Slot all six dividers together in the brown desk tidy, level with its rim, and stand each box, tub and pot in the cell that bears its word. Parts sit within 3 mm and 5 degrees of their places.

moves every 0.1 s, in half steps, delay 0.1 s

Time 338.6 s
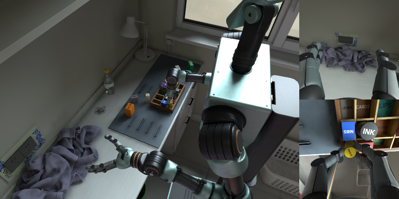C548 R533780494500600502543498590019t500482645i512518646m488518646e608710472 L450704362407519531532500595126t500575645i512426647m488426647e576711314

Rt500499500i500501500m500501500
R500496500t500498500i500502500m500502500
Rt500497500i500504500m500504500
R500496500t500496500i500504500m500505500
R502492499t500488500i500512500m500512500
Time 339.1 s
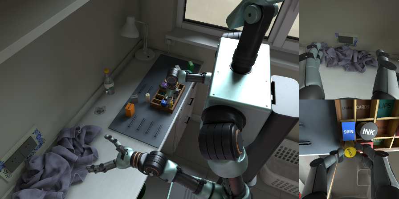C548 R533780494501600502543498590026t500478645i512521647m488521646e608710472 L450704362407519531532500595126t500575645i512426647m488426647e576711314

R503468500t500481500i500519500m500519500
R506446508500502500500t500478500i500521500m500522500
R521450537498510501500
R535470570498520501500
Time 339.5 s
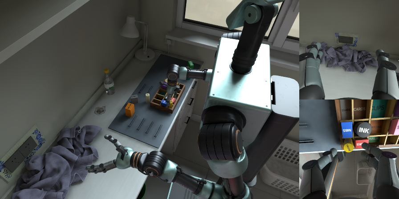C548 R533773495500600503544498590065t500458646i512540647m488540647e610707476 L450704362407519531532500595126t500575645i512426647m488426647e576711314

R546486592500528500500
R547496596500530500500
R547500596498528501500i500501500
R547498594498528501500
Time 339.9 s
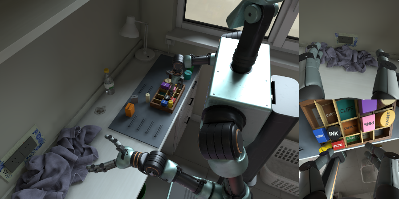C548 R543771514500600502561498579075t500453645i512545647m488546646e616692495 L450703362407519531532500595126t500575645i512426647m488426647e576711314

R547498594500528500500
R547498596500528500500
R547498594500528500500
R547498594500526500500
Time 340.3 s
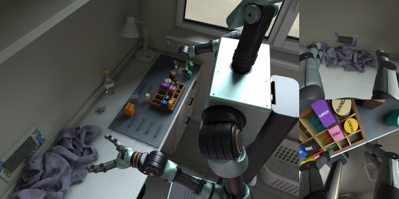C548 R552771534500600501575499566075t500453645i512546647m488546646e618676507 L450703362407519531532500595126t500575645i512426647m488426647e576711314

R550500597500528500500
R547500594500528500500
R546498595501528502500
R547500594501528502500
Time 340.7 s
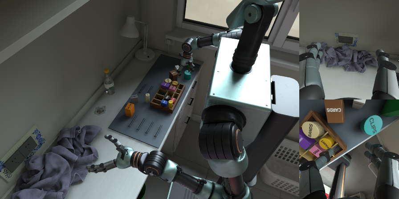C548 R562771555500600500587500549075t500453645i512546647m488546646e615672511 L450703362407519531532500595126t500575645i512426647m488426647e576711314

R543512586501524502500
R536524571502520499500
R522538539
R510544512502504499500
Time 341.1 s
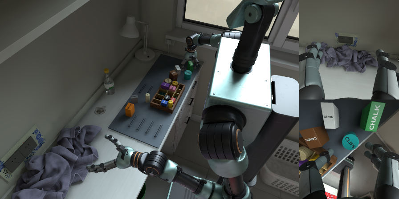C548 R571775572499600500594501534075t500453645i512546647m488546646e607678510 L450703362407519531532500595126t500575645i512426647m488426647e576711314

R502530499
hold
hold
hold
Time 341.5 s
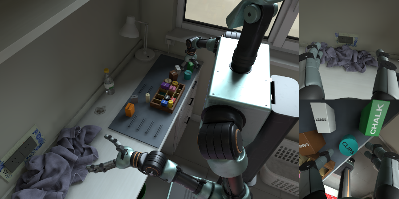C548 R571780573500600500594500533075t500453645i512546647m488546646e600684509 L450704362407519531532500595126t500575645i512426647m488426647e576711314

hold
hold
R500496497
hold
R502496496
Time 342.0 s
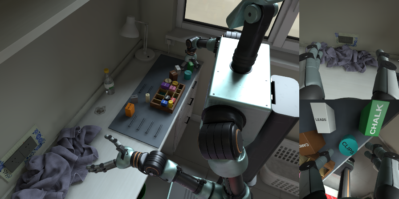C548 R571780573500600500594500533075t500453645i512546647m488546646e600684509 L450704362407519531532500595126t500575645i512426647m488426647e576711314

hold
hold
hold
R497514497t500505500i500495500m500495500
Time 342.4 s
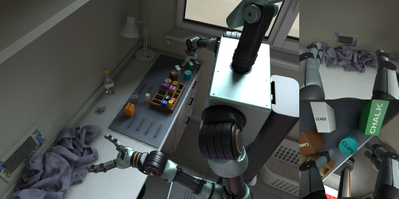C548 R571780573500600500594500533075t500453645i512546647m488546646e600684509 L450703362407519531532500595126t500575645i512426647m488426647e576711314

R496530495
R496538495t500505500m500495500
R499532498t500505500i500495500m500495500
R499518496t500505500i500495500m500495500
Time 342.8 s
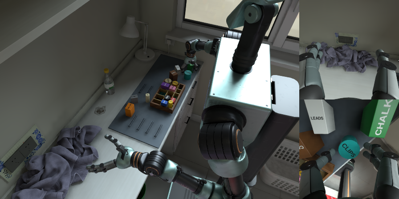C548 R571785573500600500594500533067t500458645i512541647m488542646e594687508 L450703362407519531532500595126t500575645i512426647m488426647e576711314

Rt500505500i500495500m500495500
Rt500505500i500495500m500495500
R503496497500500500500t500505500i500495500m500495500
Rt500505500i500495500m500495500
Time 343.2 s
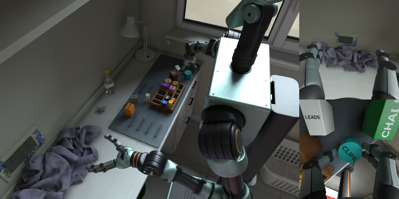C548 R570788572500600500594500533056t500463645i512536647m488536646e590688507 L450704362407519531532500595126t500575645i512426647m488426647e576711314

R500494500t500505500i500495500m500495500
R500478500t500505500i500495500m500495500
R502456499t500501500i500499500m500499500
R503434497t500505499i500496499m500497499
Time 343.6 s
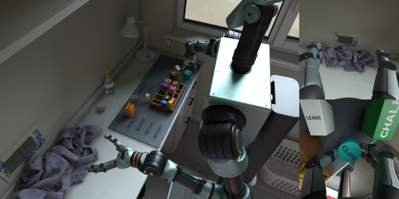C548 R570786573500600500594500533048t500467646i512532647m488532647e592687508 L450704362407519531532500595126t500575645i512426647m488426647e576711314

R499420493500494500500t500510497i500493498m500494498
R481426477500470500500t500512497i500491498m500492498
R460446458498444501500
R444464445498430501500t500511498i500490498m500491499
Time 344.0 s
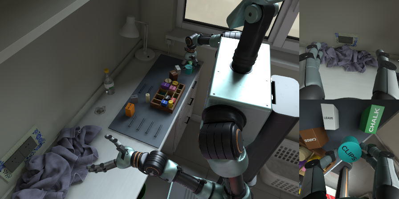C548 R569772571500600501591499541047t500468645i512532647m488531646e607678511 L450703362407519531532500595126t500575645i512426647m488426647e576711314

R440476441500426500500
R440486441500424500500
R441492442500426500500
R439496439500424500500
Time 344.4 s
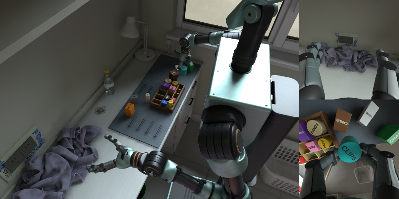C548 R557767559500600501558499582046t500468645i512532647m488531646e611675511 L450704362407519531532500595126t500575645i512426647m488426647e576711314

R439496439500426500500
R440498438498426501500
R437498438498424501500
R440498441500426500500
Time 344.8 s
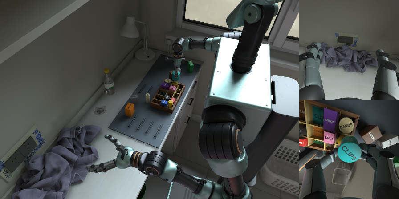C548 R544767547500600500506500600046t500468645i512532647m488531647e608682508 L450703362407519531532500595126t500575645i512426647m488426647e576711314

R439498439500424500500
R440498438501424502500
R440500438501426502500
R448504447500436500500
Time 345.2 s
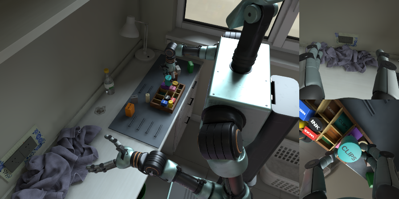C548 R531767535499600500453499588046t500468645i512532647m488531647e601693501 L450704362407519531532500595126t500575645i512426647m488426647e576711314

R460506458500450500500
R477504475500470500500
hold
hold
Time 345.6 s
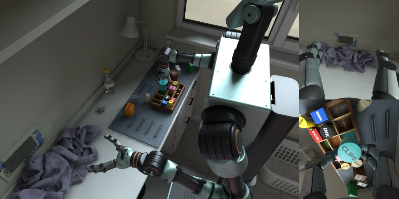C548 R521769526499600500424499565046t500468645i512532647m488531647e594700494 L450704362407519531532500595126t500575645i512426647m488426647e576711314

R503498497
hold
hold
hold
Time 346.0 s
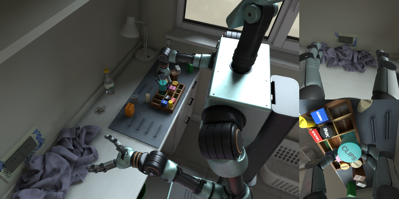C548 R521769526499600500424499565046t500468645i512532647m488531647e594700494 L450703362407519531532500595126t500575645i512426647m488426647e576711314

R502510499502500499500
R502524499504500499500
R503536497
R503540497
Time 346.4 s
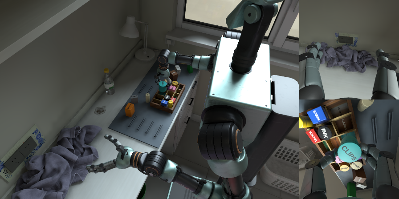C548 R521772526500600502424499565046t500468645i512532647m488531647e593702492 L450704362407519531532500595126t500575645i512426647m488426647e576711314

R502532499
R502522499
R502528499500500500500
R502538499
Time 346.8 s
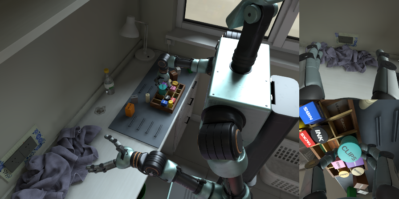C548 R522779526500600502424499565046t500468645i512532647m488531647e591704489 L450704362407519531532500595126t500575645i512426647m488426647e576711314

R500534497
R500522497
R502510499
hold
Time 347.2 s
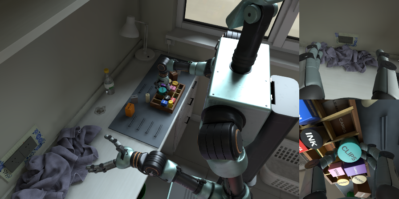C548 R521786526500600502424499565046t500468645i512531646m488531647e588706487 L450704362407519531532500595126t500575645i512426647m488426647e576711314

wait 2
Rt500509498i500494499m500494499
R502500499t500503500i500498500m500498500
R502498499t500499500i500501500m500501500
Rt500498500i500502500m500502500
R503496497t500497500i500503500m500503500
R503492497t500496500i500504500m500504500
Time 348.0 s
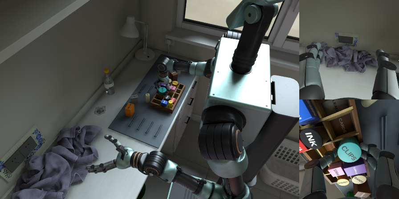C548 R521786526500600502424499565049t500466646i512533647m488532647e587706487 L450704362407519531532500595126t500575645i512426647m488426647e576711314

R503468497t500493500i500507500m500507500
R499446496
R477440482500496500500i500504500
R455450465500492500500t500499500
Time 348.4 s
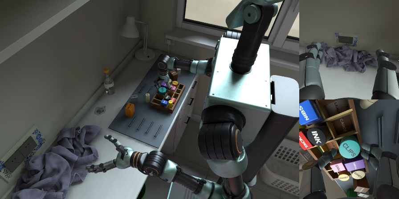C548 R521780526500600502424499565061t500460646i512539647m488538647e590704489 L450704362407519531532500595126t500575645i512426647m488426647e576711314

R432468450500490500500
R420484439500488500500
R416494437499486498500
R416494437500486500500
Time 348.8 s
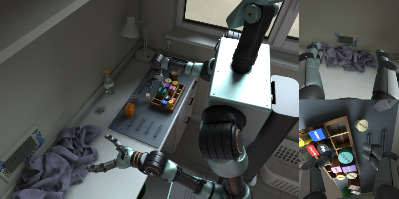C548 R508773517500600502420499560064t500459646i512540647m488540647e580708483 L450704362407519531532500595126t500575645i512426647m488426647e576711314

R419494437498486501500
R419494437498486501500
R416494437500486500500
R416496437500488500500
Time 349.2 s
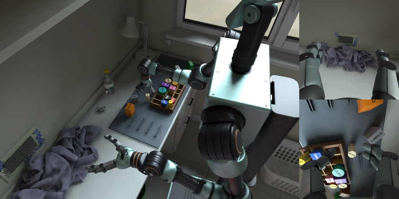C548 R490773504500600501414500551064t500459646i512540647m488540647e564710472 L450704362407519531532500595126t500575645i512426647m488426647e576711314

R419498437500488500500
R422498441498488501500
R436506452498488501500
R456514466
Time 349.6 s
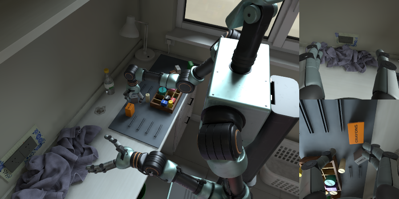C548 R473772491500600500410500543064t500459646i512540647m488540647e547705463 L450704362407519531532500595126t500575645i512426647m488426647e576711314

R480512483501496502500
R494502492
hold
hold
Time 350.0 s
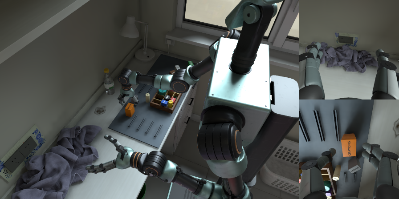C548 R466775486500600500408500539064t500459646i512540647m488540647e541702461 L450704362407519531532500595126t500575645i512426647m488426647e576711314

hold
hold
R503500503
hold
hold
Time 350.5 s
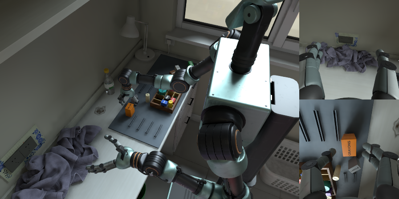C548 R466775486500600500408500539064t500459646i512540647m488540647e541702461 L450704362407519531532500595126t500575645i512426647m488426647e576711314

hold
R503512503500502500500t500505500i500495500m500495500
R504528505
R505532503t500505500i500495500m500495500
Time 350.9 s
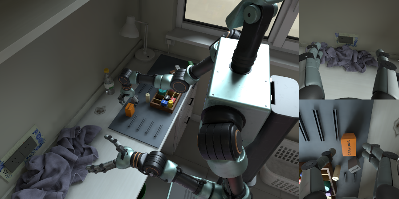C548 R466776487500600500408500540062t500460646i512539647m488539647e540702461 L450704362407519531532500595126t500575645i512426647m488426647e576711314

R503526500t500505500i500495500m500495500
R502516499t500505500i500495500m500495500
Rt500505500i500495500m500495500
Rt500505500i500495500m500495500
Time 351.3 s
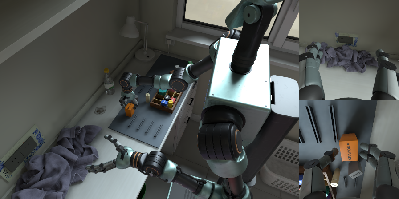C548 R467782487500600500408500540050t500466646i512533647m488533647e539700462 L450704362407519531532500595126t500575645i512426647m488426647e576711314

Rt500505500i500495500m500495500
Rt500505500i500495500m500495500
R503494500t500505500i500495500m500495500
R503476500t500501500i500495500m500498500
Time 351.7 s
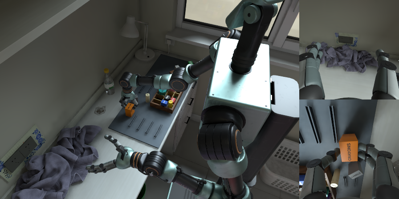C548 R467782487500600500408500540039t500472646i512528647m488528647e539700462 L450704362407519531532500595126t500575645i512426647m488426647e576711314

R508458504t500504499i500498499m500497499
R535446517500502500500t500508497i500495498m500495498
R568442532t500513496i500493498m500492498
R590440542i500492498m500492498
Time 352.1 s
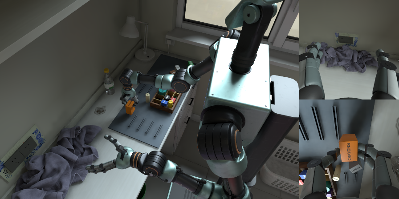C548 R469775489500600500409500540037t500473646i512526647m488526647e544704462 L450704362407519531532500595126t500575645i512426647m488426647e576711314

R597444547m500491498
R597454547500502500500
R599466550
R602480550
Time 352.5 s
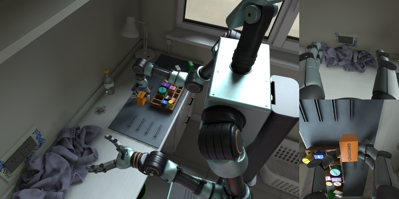C548 R489764498499600501409499541035t500474645i512526646m488526647e563710469 L450703362407519531532500595126t500575645i512426647m488426647e576711314

R602490550500502500500
R606496552
R605498550500502500500
R608498551
